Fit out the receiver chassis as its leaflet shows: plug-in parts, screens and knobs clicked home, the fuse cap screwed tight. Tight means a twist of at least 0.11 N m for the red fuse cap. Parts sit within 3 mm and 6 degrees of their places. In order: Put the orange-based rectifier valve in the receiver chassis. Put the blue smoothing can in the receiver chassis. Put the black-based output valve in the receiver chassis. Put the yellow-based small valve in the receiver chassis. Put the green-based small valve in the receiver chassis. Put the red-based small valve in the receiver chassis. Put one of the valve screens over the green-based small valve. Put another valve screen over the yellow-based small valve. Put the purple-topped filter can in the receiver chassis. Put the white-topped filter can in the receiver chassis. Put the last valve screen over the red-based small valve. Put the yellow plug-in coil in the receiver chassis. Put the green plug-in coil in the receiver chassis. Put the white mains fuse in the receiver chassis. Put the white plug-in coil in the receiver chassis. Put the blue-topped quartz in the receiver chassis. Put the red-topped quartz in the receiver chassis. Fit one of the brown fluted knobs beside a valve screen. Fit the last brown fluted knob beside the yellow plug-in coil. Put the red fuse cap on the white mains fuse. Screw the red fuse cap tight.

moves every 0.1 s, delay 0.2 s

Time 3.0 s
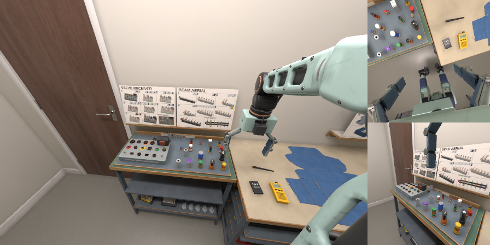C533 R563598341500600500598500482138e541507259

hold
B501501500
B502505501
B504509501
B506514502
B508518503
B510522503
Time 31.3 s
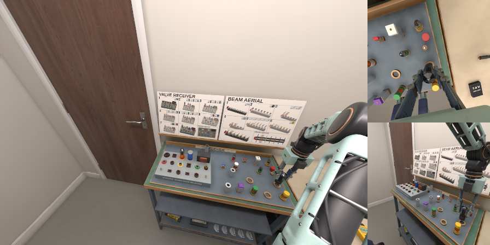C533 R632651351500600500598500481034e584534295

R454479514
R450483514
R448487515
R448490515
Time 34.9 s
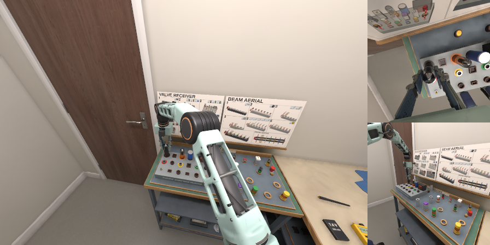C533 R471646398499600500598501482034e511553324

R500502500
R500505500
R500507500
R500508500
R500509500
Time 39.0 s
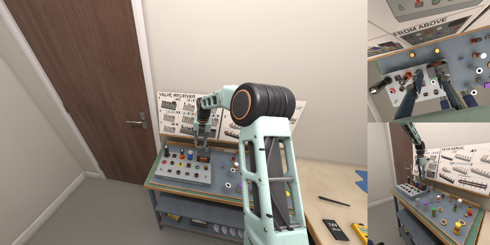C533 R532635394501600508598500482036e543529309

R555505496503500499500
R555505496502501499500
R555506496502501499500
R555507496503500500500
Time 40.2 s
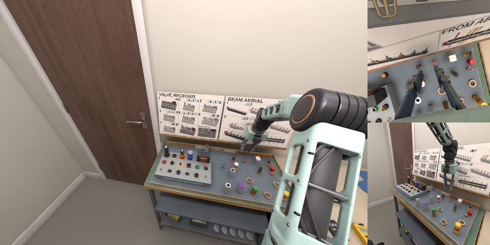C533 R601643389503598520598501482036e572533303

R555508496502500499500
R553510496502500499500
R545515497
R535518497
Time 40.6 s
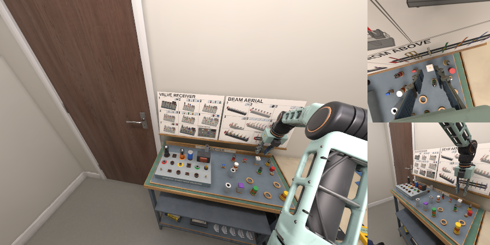C533 R628646386504597523598501482036e587543302

R522518498
R509514499
R501507501
R500502500
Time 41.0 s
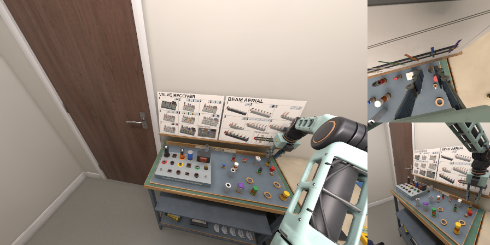C533 R641653385504597523598501482036e593551304

hold
hold
R499508501
R499517501
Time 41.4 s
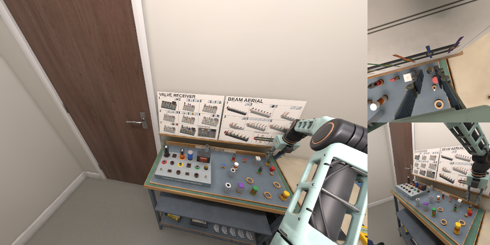C533 R642654385504597523598500482036e593551304

R500524500e507511501
R500525500500500500491
R500520500
R500512500
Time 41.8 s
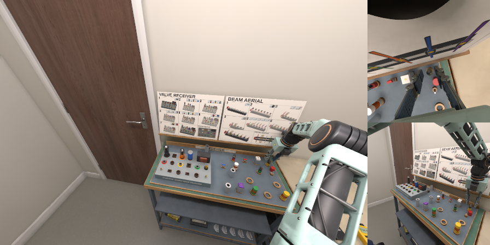C533 R641660386504597523598500482036e594553305

R500505499
hold
hold
R500500500501501500486
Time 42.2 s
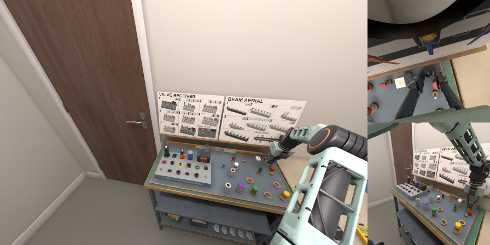C533 R641667386504597523598500482027e596557306

hold
R500500500500500500500
hold
hold
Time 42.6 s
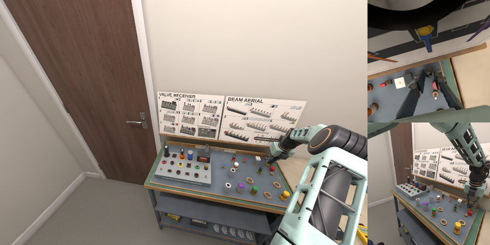C533 R641667386505597524598500481020e596556305

R500500500500500500493
R500500500500500500504
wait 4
R500493500
R500485499
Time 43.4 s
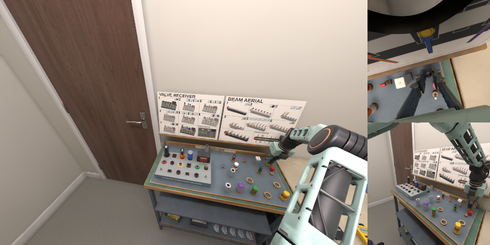C533 R641667386505597524598500481019e596556305

R500475496
R498469492
R493467488
R486468485
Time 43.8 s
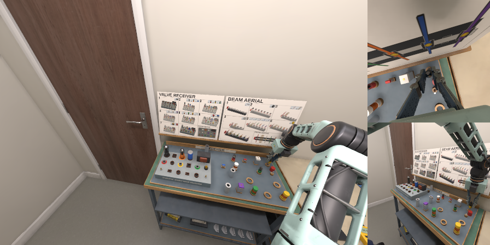C533 R641659384505597524598500481019e595553304

R473473487
R461478490
R452485494
R448490497
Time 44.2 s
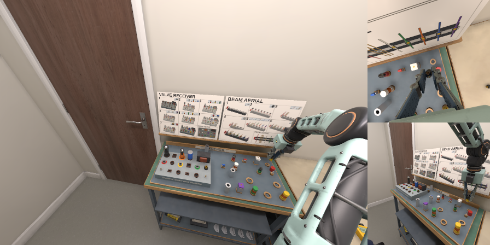C533 R630645378505597525598500481019e586536296

R445493499
R444495500
R444496500
R446497501
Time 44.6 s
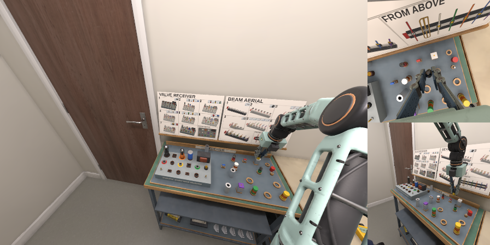C533 R607642377505597524598500481019e573527294

R445497501
R445497500
R444497500
R444497501
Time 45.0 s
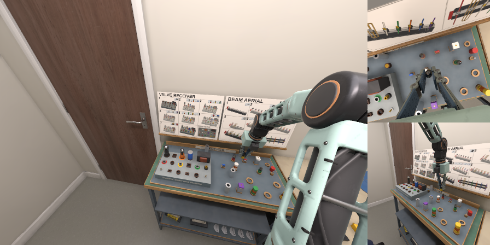C533 R586641377505597524598500481019e564522293

R444497501
R445497501
R445497501
R445497501
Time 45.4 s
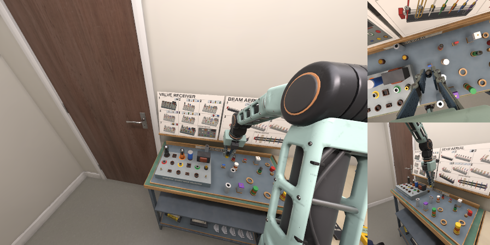C533 R562639378505597524598500481019e553519292

R446497500
R445497500
R443497500
R444498500
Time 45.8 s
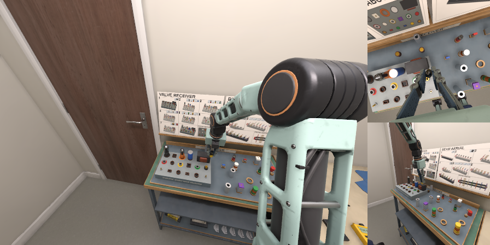C533 R535638378505597524598500481019e540517292

R444501501e482505507
R445504501
R449510501
R454515500
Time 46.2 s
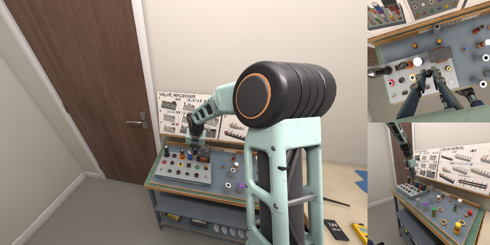C533 R514638378505597524598500481019e533518294

R465524500
R477529500
R490524500
R497516500
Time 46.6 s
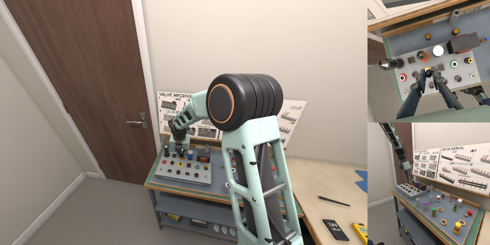C533 R496646378505597523598500481019e524523299

R500508500
hold
hold
hold
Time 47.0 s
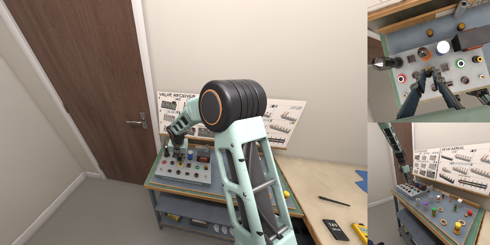C533 R494652378504597524598500481019e521526303

R501502499
R501505499
R501507499
R500508500
R500508500
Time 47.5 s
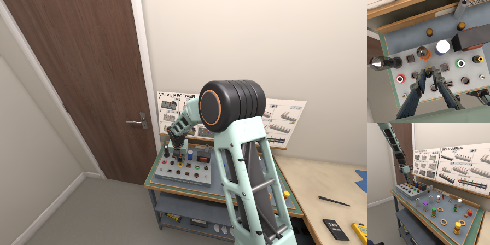C533 R495654378504597524598501481019e520527304

R500509500
R500512500
R500514500
hold
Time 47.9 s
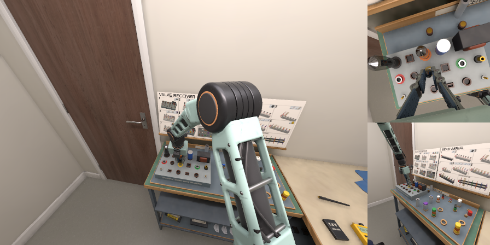C533 R494656379504597524598501482019e519528305

hold
R500505500
R500500499
R500499499
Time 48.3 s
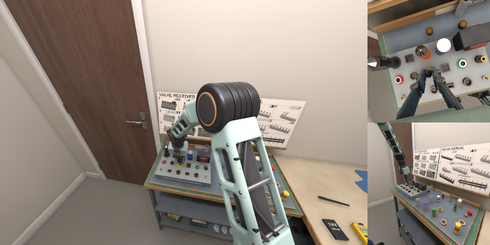C533 R494656378504597524598500482019e519528305

hold
hold
R500499499500500500510
R500500500500500500509
hold
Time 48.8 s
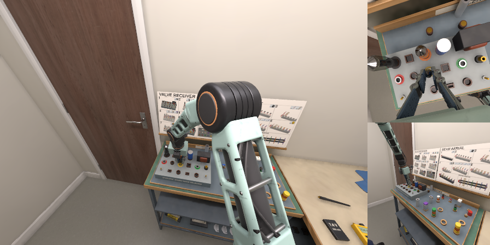C533 R495656378504597524598500482019e519527304

hold
hold
hold
hold
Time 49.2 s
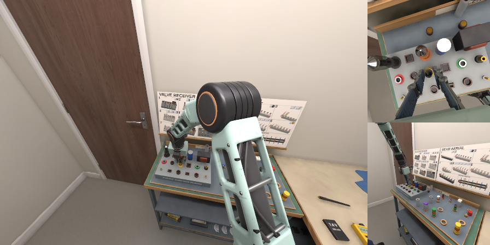C533 R495656378504597524598500482028e520528304

hold
R500492500
R500483500
R501473500
R504468499
R512468499499500500500
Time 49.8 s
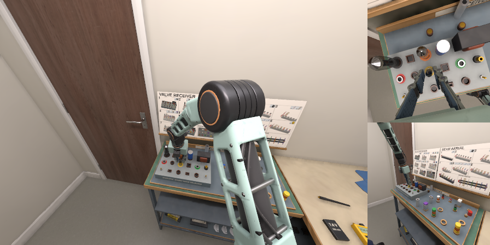C533 R495652378504597524598501481028e520526303

R524473499
R536482499499500500500
R543489498498500500500
R549495498497500501500
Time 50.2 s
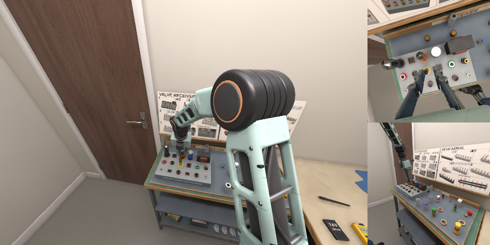C533 R502638378504597524598500482028e528519295

R551500498497500501508
R553504497496500500500
R552504498496500500500
R552505498496500500500
